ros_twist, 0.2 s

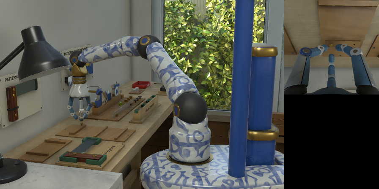R 466 -400 58, 0 0 -100, 75 66 0, 24, tips 0 -20 146, 18 10 147, -18 10 147. Camera 288 1260 533, -5 -97 -22, -100 6 -1

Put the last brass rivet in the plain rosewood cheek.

twist: {linear: {x: -0.007, y: 0.000, z: -0.050}, angular: {x: 0.00, y: 0.00, z: 0.00}}
gripper: {position: 0.025}
thumb: {thumb_x: 0.000, thumb_y: 0.000, thumb_z: 0.000}
index: {index_x: 0.000, index_y: 0.000, index_z: 0.000}
middle: {middle_x: 0.000, middle_y: 0.000, middle_z: 0.000}
